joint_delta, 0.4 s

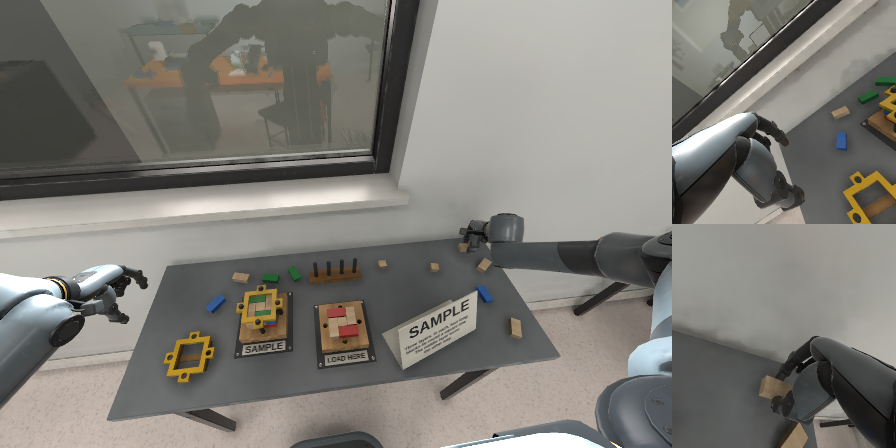R joints 54 71 -103 71 34 -18 95, 609 -522 845, 0 -1 -100, 91 -42 0, 9, tips 16 27 123, 25 61 125, 6 44 65, -13 41 58. L joints -24 60 7 130 43 -59 27, 454 395 997, 0 -1 -100, -100 1 0, 40, tips 17 -7 124, 27 -85 125, 6 -43 75, -13 -41 66. Torso joints 761. Base. Camera 130 -11 1516, 68 -9 -72, -13 -99 0

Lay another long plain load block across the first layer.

R538597505732413380573491t503512497i499488496m500500499r500500500 L501500499499499501500501t500501500i500500500m500500500r500500500 B500500500
